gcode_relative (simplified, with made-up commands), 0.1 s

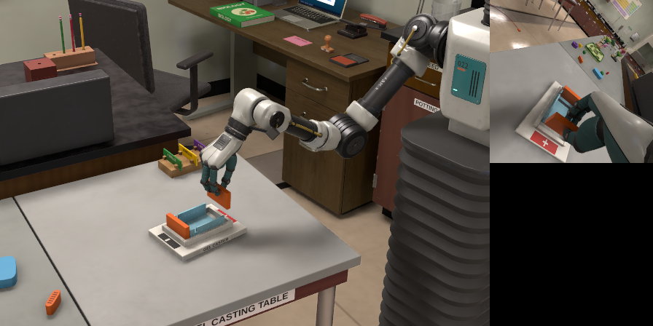R 592 -323 110, 1 -6 -100, 100 3 1, 8, tips 15 36 124, 24 59 125, 6 59 125, -10 43 56, -22 41 51. Base. Camera 1570 946 1058, -56 -67 -48, -77 64 1

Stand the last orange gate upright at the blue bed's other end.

G91 G1 X-0.3 Y0.5 Z-7.3 A-0.3 B-0.1 C0.0 S0.0
